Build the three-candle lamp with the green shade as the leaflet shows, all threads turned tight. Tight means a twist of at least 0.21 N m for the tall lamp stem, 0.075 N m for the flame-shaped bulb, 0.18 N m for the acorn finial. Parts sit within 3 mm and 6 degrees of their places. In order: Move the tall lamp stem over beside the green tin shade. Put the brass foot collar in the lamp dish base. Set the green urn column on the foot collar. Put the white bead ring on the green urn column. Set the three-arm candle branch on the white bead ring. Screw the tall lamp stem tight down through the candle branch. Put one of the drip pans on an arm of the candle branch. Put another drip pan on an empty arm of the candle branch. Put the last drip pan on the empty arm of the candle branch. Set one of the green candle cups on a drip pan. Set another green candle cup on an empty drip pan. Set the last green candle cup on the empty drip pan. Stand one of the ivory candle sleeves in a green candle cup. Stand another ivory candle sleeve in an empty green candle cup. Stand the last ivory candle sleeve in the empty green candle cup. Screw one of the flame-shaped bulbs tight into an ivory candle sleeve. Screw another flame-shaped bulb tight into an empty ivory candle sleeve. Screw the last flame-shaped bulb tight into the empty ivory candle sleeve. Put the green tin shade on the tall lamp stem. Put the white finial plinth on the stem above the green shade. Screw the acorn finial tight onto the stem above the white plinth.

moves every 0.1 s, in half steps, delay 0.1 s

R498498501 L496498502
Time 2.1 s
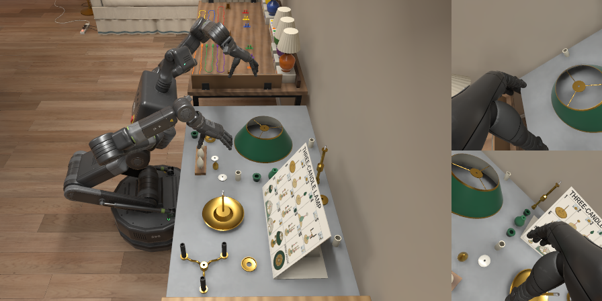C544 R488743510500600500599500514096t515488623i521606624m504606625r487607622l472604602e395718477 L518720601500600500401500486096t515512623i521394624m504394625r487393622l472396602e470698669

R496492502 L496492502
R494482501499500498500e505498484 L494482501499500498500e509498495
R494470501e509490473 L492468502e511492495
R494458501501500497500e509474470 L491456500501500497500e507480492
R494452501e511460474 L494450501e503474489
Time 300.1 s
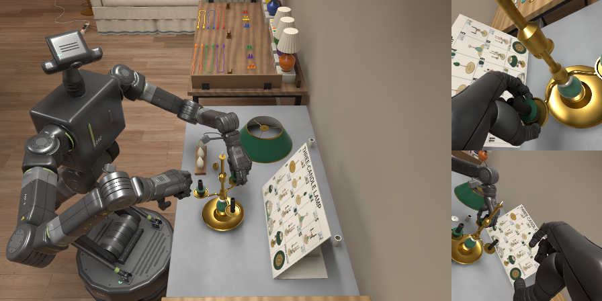C544 R468698409526595518571468563037t515511613i515583614m506544574r490540566l479539559e378705373 L509764485500600501454500589040t515481624i524426626m507426625r490460566l479461560e459745566

R518488513504506500500e525512510
R508494507502504499500
hold
hold
hold
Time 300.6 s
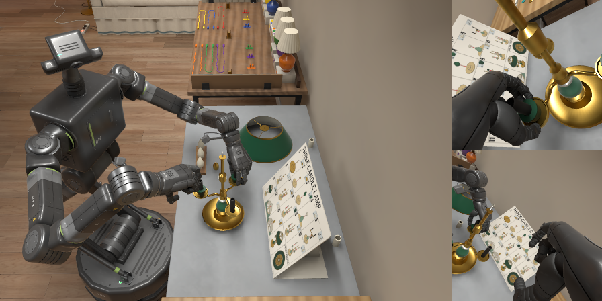C544 R473696412527594521574466558037t515511613i515583614m506544574r490540566l479539559e384707375 L510764485500600500454500589040t515481624i524426626m507426625r490460566l479461560e459745566

hold
hold
R496498502
R495498503
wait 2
R499498503
hold
R496498502 L499496503t500503500i500496500m500496500
R491498500502500499500 L499490503
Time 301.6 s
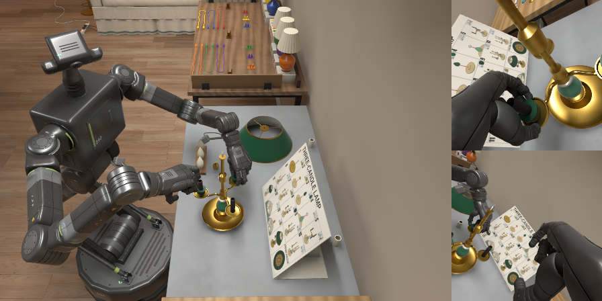C544 R472697412527594521574466558037t515511613i515583614m506544574r490540566l479539559e384707374 L510764485500600500454500589040t515481624i524426626m507426625r490460566l479461560e459745566

R476500492504502495500 L499472503t500503500
R455504483506504490500 L498450501
R430508469511506486500 L498426501m500499500
R408512457513508482500 L498410501
R406512456513508482500 L499416503
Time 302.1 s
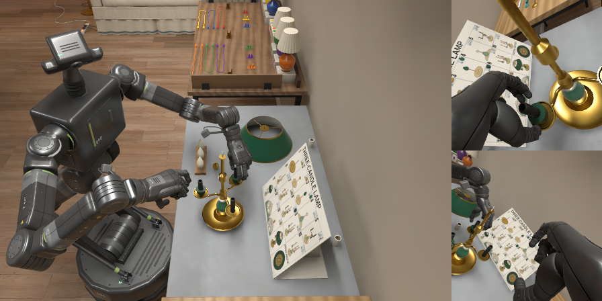C544 R464698408534591524573458554037t515511613i515583614m506544574r490540566l479539559e370710371 L510755485500600500454500589047t515484624i524422626m507422625r490460566l479461560e462741565

R417508466512508485500e344448504 L502438508500502500500
R433506474509506486500e356404518 L505458513
R442506478507504487500e379376531 L509468518498502501500
R451506478508504489500e408396536 L511480521500504500500
R455502478506506490500e432444533 L514488527500506500500
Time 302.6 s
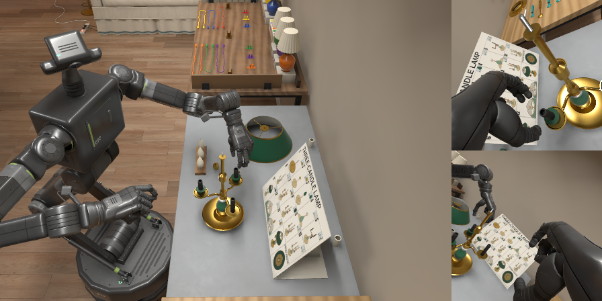C544 R445700399547583530570444545037t515511613i515583614m506544574r490540566l479539559e331693373 L510740487500600500455500589048t515485624i524422626m507421625r490460566l479461560e466734564

R458504479507504492500e450480526 L515494528500506500500
R459504481507504492500e456510520 L515494528500504500500
R457506482505504493500e457534518 L516496530500506500500
R453504484504504491500e458544519 L527496549500510500500
R450506481506504490500e456552523 L542498573500514500500
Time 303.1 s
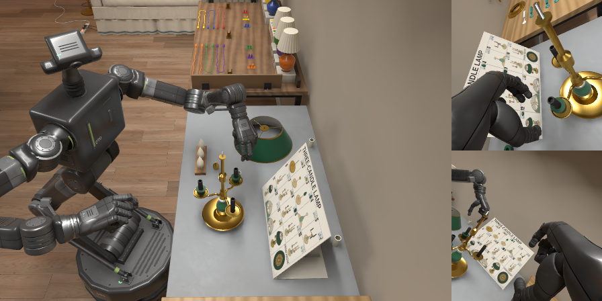C544 R434702393555577533566436538037t515511613i515583614m506544574r490540566l479539559e316688380 L514738493500600500459500591048t515485624i524422626m507421625r490460566l479461560e467732567

R456506484506504490500e462548522 L550502589500518500500
R473504491504502494500e476532515 L555512598498520501500
R487502497 L558530600498520501500
R497500499 L558556599500520500500
L551568586501518497500
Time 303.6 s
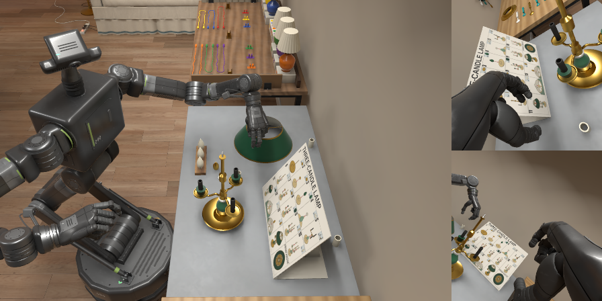C544 R424703389562571534562429533037t515511613i515583614m506544574r490540566l479539559e308698385 L527741516500600500474500597048t515485624i524422626m507421625r490460566l479461560e467728576

L542572573501514497500
L528556551500510500500
L516534530500506500500
L506514512
L502504504
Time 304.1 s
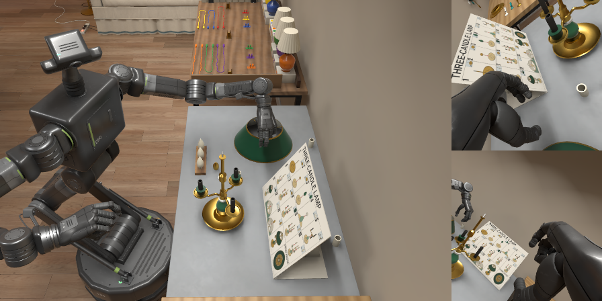C544 R424703389562571534563430533037t515511613i515583614m506544574r490540566l479539559e308698385 L537756533500600499486501599048t515485624i524422626m507421625r490460566l479461560e466727578

hold
hold
hold
B501500500
B509503500
B522509499
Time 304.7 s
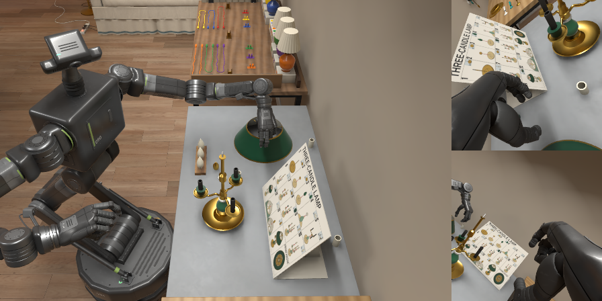C544 R424703389562571534562429533037t515511613i515583614m506544574r490540566l479539559e309698385 L537757533500600500486500599048t515485624i524422626m507421625r490460566l479461560e466727578

B536514498
B545517498
B548518499
B545517499
B535513498
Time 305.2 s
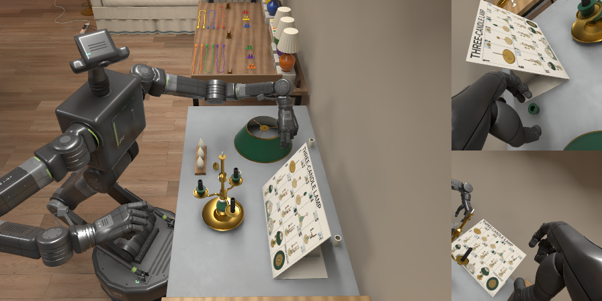C544 R448704389562571533563430533037t515511613i515583614m506544574r490540566l479539559e329697385 L562758533500600500487500599048t515485624i524422626m507421625r490460566l479461560e487727578

B520508499
hold
hold
hold
hold
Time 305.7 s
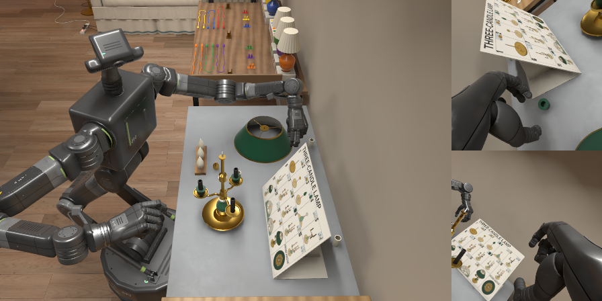C544 R454703390562571533562429533037t515511613i515583614m506544574r490540566l479539559e338698387 L568756533500600500487500599048t515485624i524422626m507421625r490460566l479461560e498728579

hold
hold
hold
hold
hold
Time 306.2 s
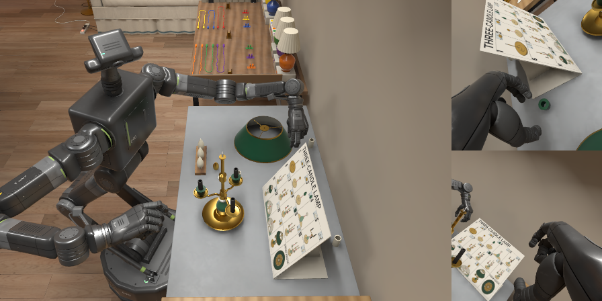C544 R455703389562571533563430533037t515511613i515583614m506544574r490540566l479539559e339698386 L569757533500600500487500599048t515485624i524422626m507421625r490460566l479461560e498727579

hold
hold
R501506502e502508499 L501508502e501510497
R503520501e503522501 L501524502e502530495
R503538501501500502500e503536501 L500540500501500502500e504550494
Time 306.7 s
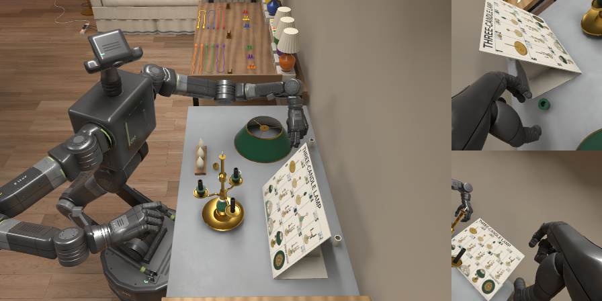C544 R455704389562571533563430533037t515511613i515583614m506544574r490540566l479539559e339698386 L569757533500600500487500599048t515485624i524422626m507421625r490460566l479461560e498728578

R503550501e504546503 L500552500e504564495
R503554501e502550504 L501558502e504568498
R501546502e502550504 L501550502e505562502
R499542503e502548504 L501542502e506558504
R498540501e503550505 L499538503e506558504
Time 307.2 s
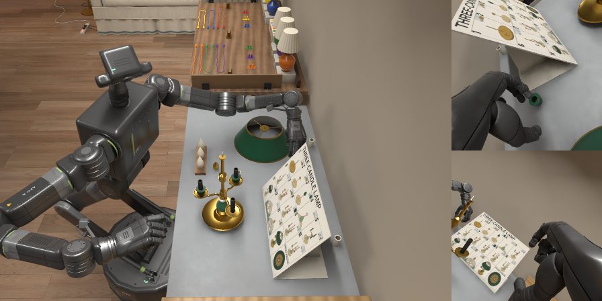C544 R456718389562571534563430533037t515511613i515583614m506544574r490540566l479539559e340709387 L569772532499600500487500599048t515485624i524422626m507421625r490460566l479461560e499743578

R498538501e503548505 L499538503e506556504
R499534503e503548505 L499536503e507554505
R497530504e503550505 L498530501e509554504
R496520502e503552505 L498518501e512550505
R495506503499500498500e502536504 L498502501499500498500e509530504
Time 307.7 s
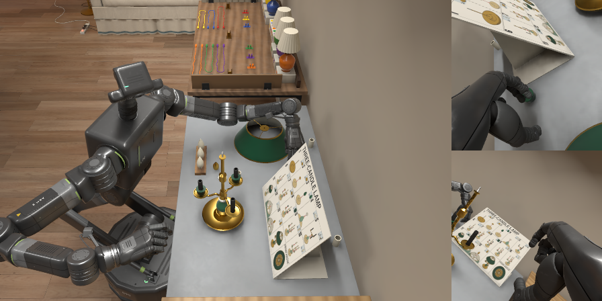C544 R455728389562571534563430533037t515511613i515583614m506544574r490540566l479539559e341722388 L569782533499600500487500599048t515485624i524422626m507421625r490460566l479461560e501758579

hold
L499492503
hold
R501500502
hold
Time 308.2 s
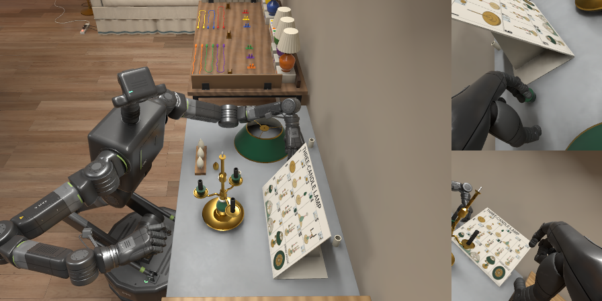C544 R455728389562571533563429533037t515511613i515583614m506544574r490540566l479539559e341727389 L569781533500600500487500599048t515485624i524422626m507421625r490460566l479461560e502762579

L502502499
L506502495
L519506484
L535514468
L543520453
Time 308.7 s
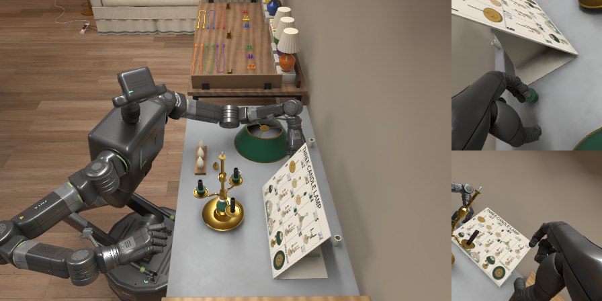C544 R455728389562571533563430533037t515511613i515583614m506544574r490540566l479539559e341727389 L572783530500600500487500599048t515485624i524422626m507421625r490460566l479461560e503761577

L543522444
L531520446500500500500
L512516458
L499508471
L494504488
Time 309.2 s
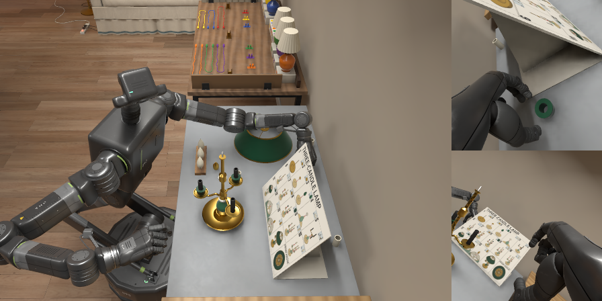C544 R455728389562571533563430533037t515511613i515583614m506544574r490540566l479539559e341727389 L580788517499600500487500599048t515485624i524422626m507421625r490460566l479461560e509755564

L494500496
hold
L498498501
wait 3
L494500501t500499500i500501500
L488502502t500495500i500503500m500502500l500500499
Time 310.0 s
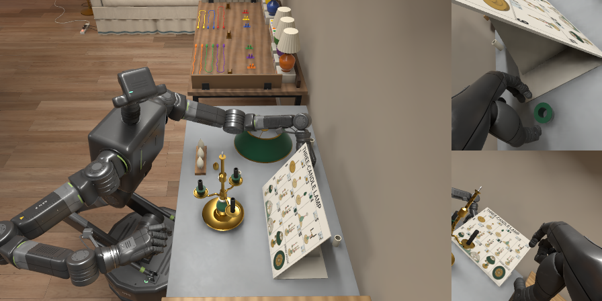C544 R455728389562571533563430533037t515511613i515583614m506544574r490540566l479539559e341727389 L579788516500600500487500599048t515485624i524422626m507421625r490460566l479461560e508757563

L484512504t500499500i500501500l499500500
L486522503l500499500
L490532503l500500501
L497534504l501500500
L499528503
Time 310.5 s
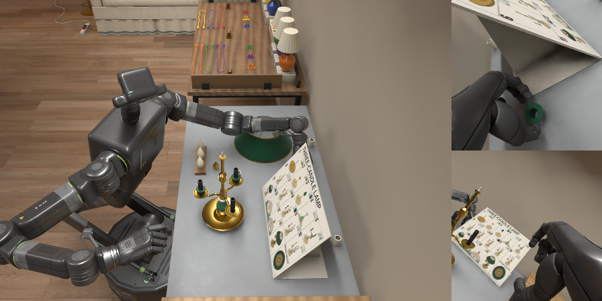C544 R455728389562571533563430533037t515511613i515583614m506544574r490540566l479539559e341727389 L576793516500600500487500599045t515483624i524423626m507423625r490460566l479461560e506761565

L499514503
L498504501
hold
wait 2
L499498503500502500500t500497500i500503500m500503500
Lt500495500i500505500m500505500
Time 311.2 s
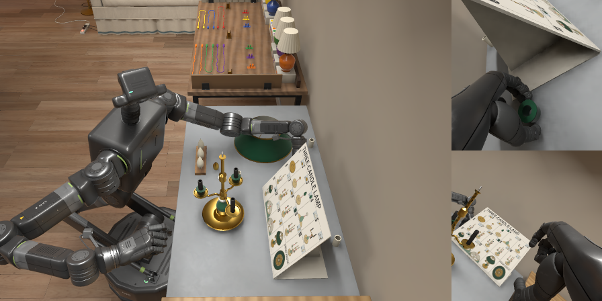C544 R455728389562571533563430533037t515511613i515583614m506544574r490540566l479539559e341727389 L576797516500600500487500599045t515483624i524423626m507423625r490460566l479461560e505763565

Li500506500m500505500
L498498501499498498500t500496500i500506500m500505500
Lt500496500i500506500m500505500
Lt500496500i500506500m500505500
Lt500501500i500501500m500505500
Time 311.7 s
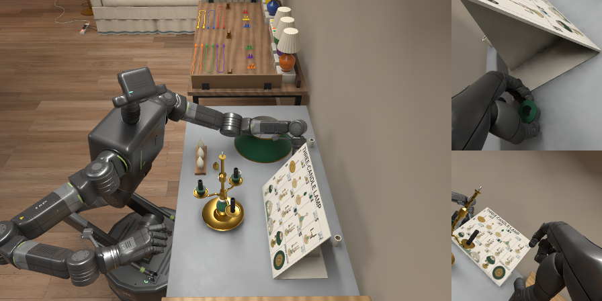C544 R455728389562571533563430533037t515511613i515583614m506544574r490540566l479539559e341727389 L576797516500600500487500599033t515478624i524430626m506430625r490460566l479461560e505763565

Lt500496499i500502499m500501499
Lt501489498i499505499m500503499r500500498l500500498
Lt501484496i499507498m500504498r500500497
Lt501486497m499505498l500500497
Lt501486497i499508498m499507498r500500497
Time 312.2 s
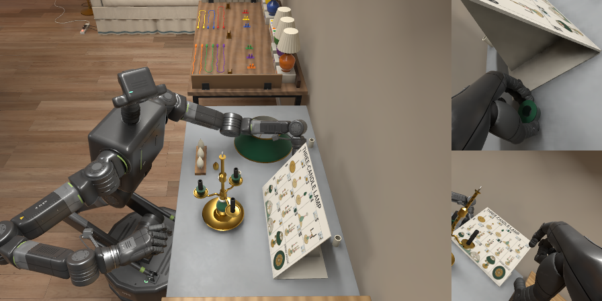C544 R455728389562571533563430533037t515511613i515583614m506544574r490540566l479539559e341727389 L576797516500600500487500599029t515476624i524433626m507432625r491460564l479461558e505763565

Li499509498r500500497l501499497
Lt501486497m500507498
Lt501485497r500500497l500499498
Ll500500498
Lr499499497l500500498
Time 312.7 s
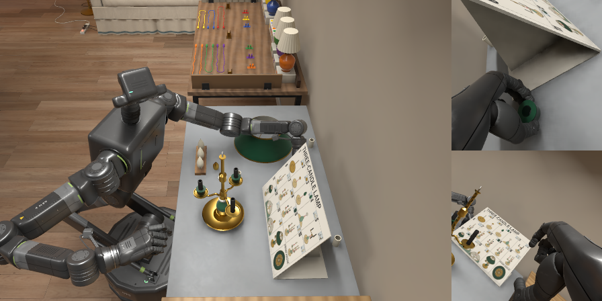C544 R455728389562571533563430533037t515511613i515583614m506544574r490540566l479539559e341727389 L576797516500600500487500599028t515476624i524433625m506433625r491460559l479460554e505763565

Lt501484496m500507497l500499498
hold
L498492501
L498486501m500507498r500499499l500499499
L500480504
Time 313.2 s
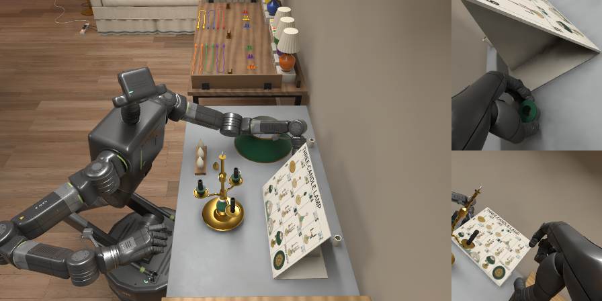C544 R455728389562571533563430533037t515511613i515583614m506544574r490540566l479539559e341727389 L576796516500600500487500599028t515476624i524433625m506433625r490459557l478459552e505763565

L501478506
L508478512r500498499
L516480519
L524474528
L532458535
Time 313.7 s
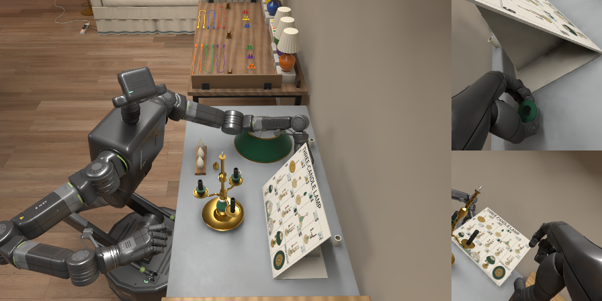C544 R455728389562571533563430533037t515511613i515583614m506544574r490540566l479539559e341727389 L578792518500600500487500599028t515476624i524433626m506433625r490457556l478458551e507760565

L534436539
L529418535
L522406525
L511400512
L503398505
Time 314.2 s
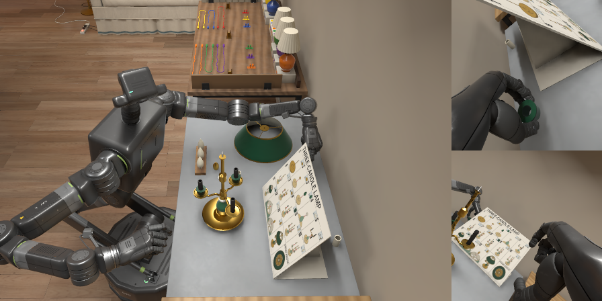C544 R455728389562571533563430533037t515511613i515583614m506544574r490540566l479539559e341727389 L586773526500600500487500599028t515476624i524433626m506433625r490457556l478458551e512744564

L500400504
L496398502500502500500
L492398497
L480400492500504500500
L464398487500508500500
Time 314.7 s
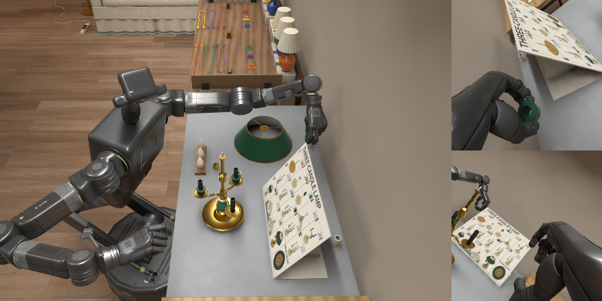C544 R455728389562571533563430533037t515511613i515583614m506544574r490540566l479539559e341727389 L585749526500600500487500599028t515476624i524433626m506433625r490457556l478458551e515727561

L444398479500512500500
L429398471500516500500
L420400467500518500500e498474505
L413396462498520501500e495460516
L410400461499520503500e493446517
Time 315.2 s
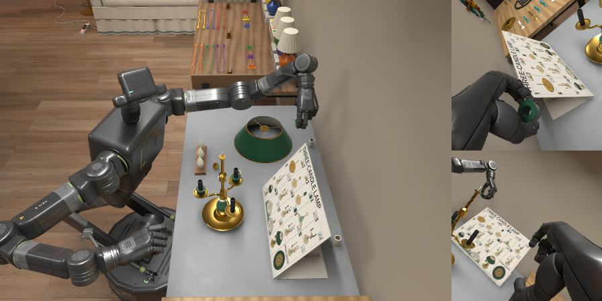C544 R455728389562571533563430533037t515511613i515583614m506544574r490540566l479539559e341727389 L569720518501600500501500600028t515476624i524433626m506433625r490457556l478458551e515719560

L413404457499520503500e491436509
L418412454499520503500e487434505
L422426453498520501500e487444500
L422446450498520501500e488454502
L426468448498520501500e490466503
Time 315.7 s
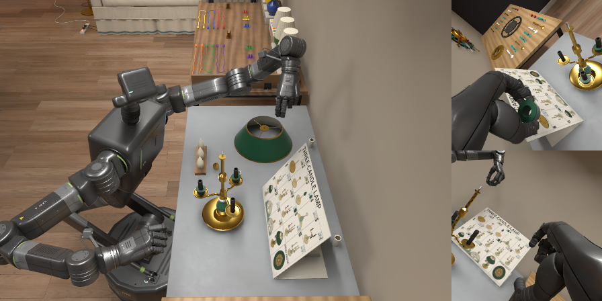C544 R455728389562571533563430533037t515511613i515583614m506544574r490540566l479539559e341727389 L547698506501600500519500598028t515476624i524433626m506433625r490457556l478458551e512704562

L430484444499520503500e492472497
L435496439499520503500i498509497e495486487
L437508435498520501500
L438520433498520501500
L444538430498520501500
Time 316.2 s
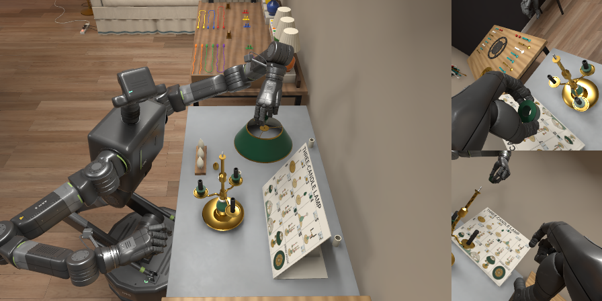C544 R455728389562571533563430533037t515511613i515583614m506544574r490540566l479539559e341727389 L529696490500600500537500593028t515476624i524433625m506433625r490457556l478458551e511699560

L447556428500520500500
L450576425500520500500
L453588423498520501500e509548461
L456594419498518501500e507550456
L457598416498520501500e502550447
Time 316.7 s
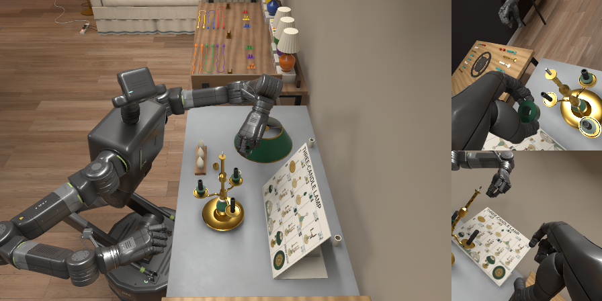C544 R455728389562571533563430533037t515511613i515583614m506544574r490540566l479539559e341727389 L516715469500600500553500585028t515476624i524433625m506433625r490457556l478458551e513709549

L461594419498520501500
L462588423500518500500
L468576433500514500500
L475558448497512499500
L484536468497508499500
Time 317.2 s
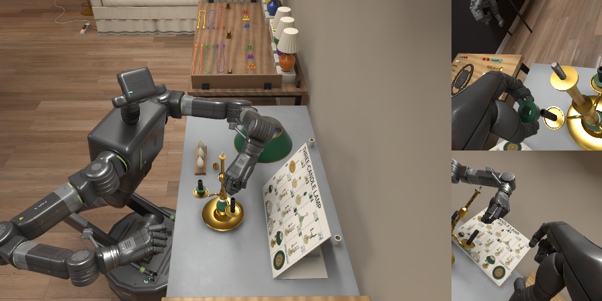C544 R455728389562571533563430533037t515511613i515583614m506544574r490540566l479539559e341727389 L507738448499600501566500575028t515476624i524433625m506433625r490457556l478458551e512721534

L492518484
L495506496
hold
hold
hold
L500498504
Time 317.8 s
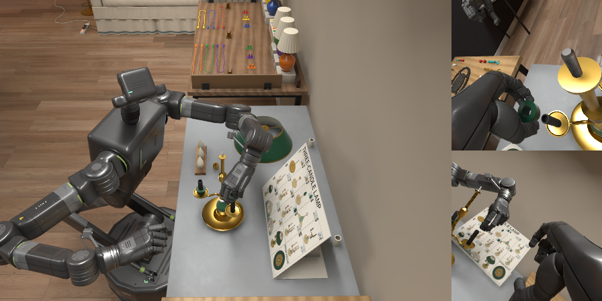C544 R455728389562571533563430533037t515511613i515583614m506544574r490540566l479539559e341727389 L505743445500600500568500574028t515476624i524433625m506433625r490457556l478458551e511724530

L499498507
L498500510
L499502512499500498500
L499504512
L498504510
